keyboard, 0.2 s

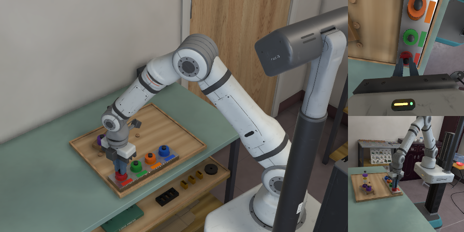R -175 1095 1077, 0 100 0, 81 0 -58, 15. Base. Camera 1161, 0 63 78, 100 0 0

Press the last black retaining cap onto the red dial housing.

> r6 x15
